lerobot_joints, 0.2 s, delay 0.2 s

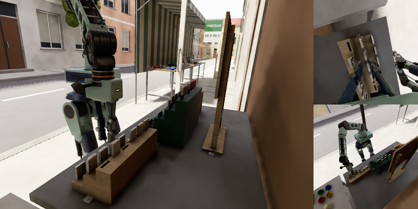R joints 62 57 23 72 -24 55 -122, 435 -460 159, 0 1 -100, -100 5 0, 24. Torso joints 433. Base. Camera 763 -888 422, -33 90 -29, 93 36 4
{"j1.pos": 62.1, "j2.pos": 57.4, "j3.pos": 23.3, "j4.pos": 72.4, "j5.pos": -23.6, "j6.pos": 54.9, "j7.pos": -121.8, "grip.pos": 17, "t1.pos": 433.4, "forward.pos": 0.0, "left.pos": 0.0, "turn_left.pos": 0.0}

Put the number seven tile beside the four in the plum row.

{"j1.pos": 61.8, "j2.pos": 63.0, "j3.pos": 21.9, "j4.pos": 68.9, "j5.pos": -24.6, "j6.pos": 52.0, "j7.pos": -122.7, "grip.pos": 17, "t1.pos": 433.4, "forward.pos": -0.1, "left.pos": 0.0, "turn_left.pos": 0.0}
